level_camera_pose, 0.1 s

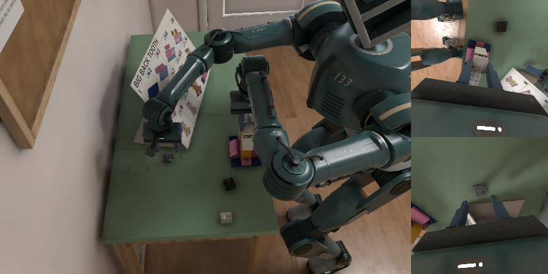R -151 916 751, 1 98 20, -100 1 5, 51. L 99 800 731, 0 100 0, -100 0 -4, 30. Base. Camera 1694, -2 76 65, 100 3 0
R462729438501598520400501505051 L525700433500600500400500496030 B500500500

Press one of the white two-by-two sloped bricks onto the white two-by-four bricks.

L525701433500600500400500496019
